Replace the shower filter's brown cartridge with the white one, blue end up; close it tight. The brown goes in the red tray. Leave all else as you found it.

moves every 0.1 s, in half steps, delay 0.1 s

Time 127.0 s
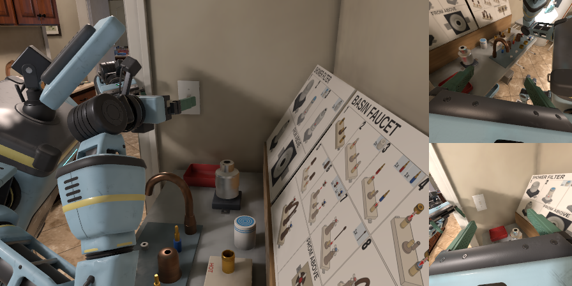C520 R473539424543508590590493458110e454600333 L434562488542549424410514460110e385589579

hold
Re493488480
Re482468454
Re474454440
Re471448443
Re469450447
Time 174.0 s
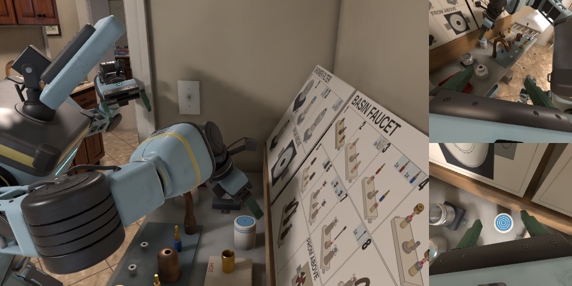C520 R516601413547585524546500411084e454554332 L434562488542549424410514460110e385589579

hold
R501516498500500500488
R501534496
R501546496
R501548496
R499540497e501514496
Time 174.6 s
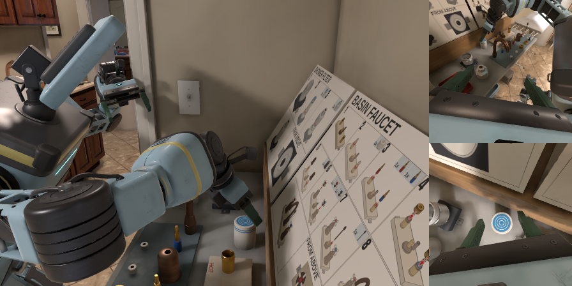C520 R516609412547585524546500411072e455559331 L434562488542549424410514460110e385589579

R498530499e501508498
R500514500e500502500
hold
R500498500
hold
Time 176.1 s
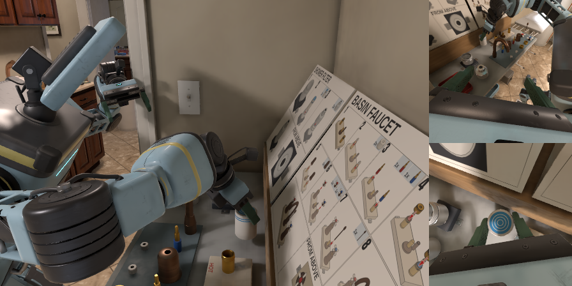C520 R516601412547585524546500411051e454554331 L434562488542549424410514460110e385589579

R489430567500492500500e511458547
R486462591500488500500e522472564
R483490603500488500500e527488573
R481502604501488498500e526492577
R481504598501488498500e521494573
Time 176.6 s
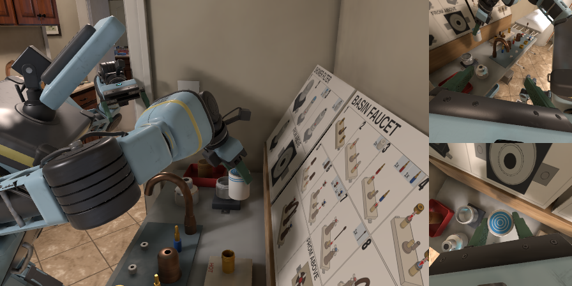C520 R512589433545585528553500415051e459547349 L434562488542549424410514460110e385589579

R486500574500490500500
R492500546500494500500
R495500524
R497500512503498499500
R498498506
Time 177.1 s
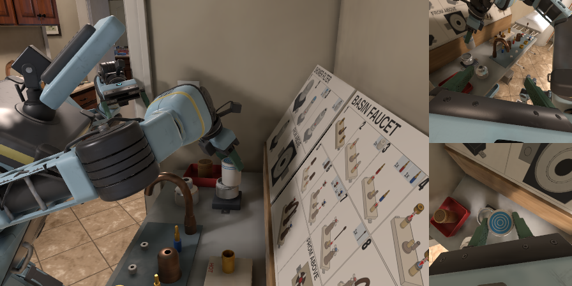C520 R510589448543585531558500419051e462546358 L434562488542549424410514460110e385589579

R499500502
hold
hold
hold
R496502526
R492506553
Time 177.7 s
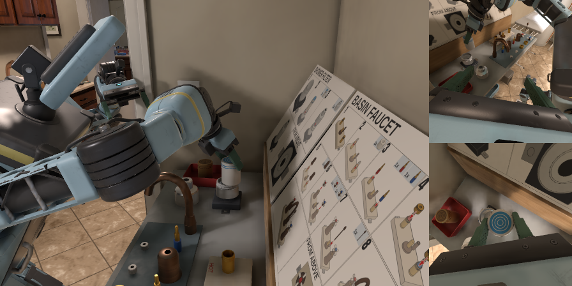C520 R509589450543584532559500419051e462547360 L434562488542549424410514460110e385589579

R490508563
R493512555
R495518535500500500500
R497524514
R499528502
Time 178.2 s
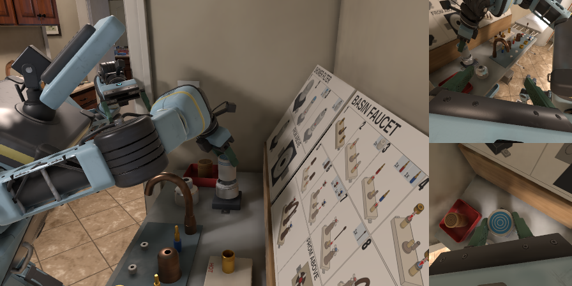C520 R508594462543585531559500419051e463548371 L434562488542549424410514460110e385589579

R500532500
R500538500e503512497
R498544499e504514500
R498540499e504512501
R499528497e503512497
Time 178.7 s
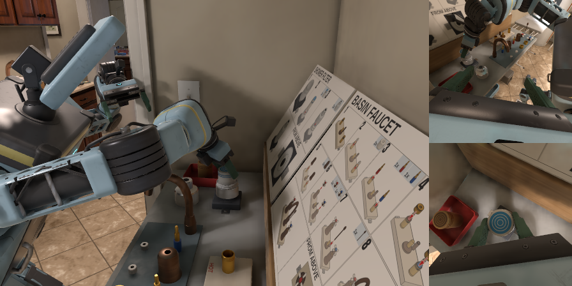C520 R508605462543585531559500419051e465552371 L434562488542549424410514460110e385589579

R500512500e502506501
hold
hold
hold
R500502500500500500523
hold
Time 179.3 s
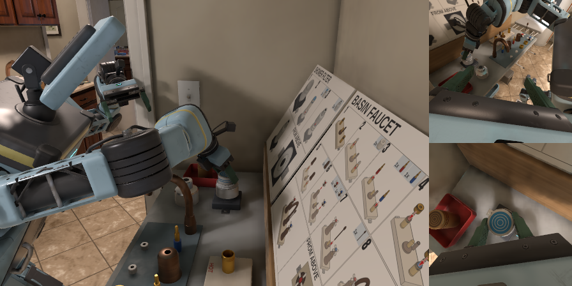C520 R508606462543585531559500419051e465553371 L434562488542549424410514460110e385589579

hold
hold
R500488500
R500464500
R487452501496498505536
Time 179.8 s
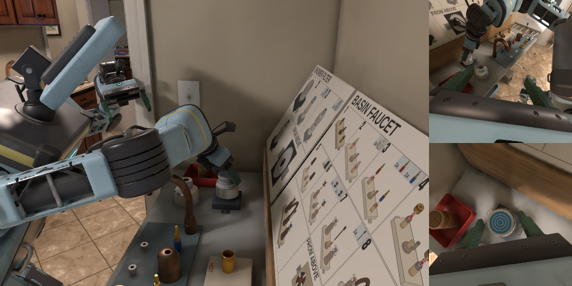C520 R508605462543585531559500419074e464552371 L434562488542549424410514460110e385589579

R459460505487494516500
R432480510477490525500
R412504511470488533500
R403518511468486537500
R406520510468486537500
